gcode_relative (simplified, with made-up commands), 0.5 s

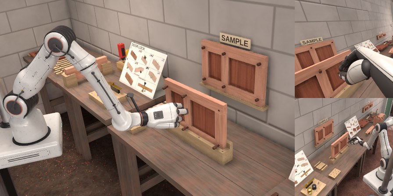R 740 -85 263, 65 58 -49, 75 -56 35, 1, tips 23 55 176, 34 76 177, 8 79 178, -15 61 79, -31 60 72. Base. Camera 366 -1382 1044, 16 87 -46, 97 -23 -10

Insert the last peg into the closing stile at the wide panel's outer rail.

G91 G1 X67.9 Y-97.1 Z14.8 A25.6 B0.6 C-23.7 S0.0
M100 (middle) 0.0 -1.1 -0.6
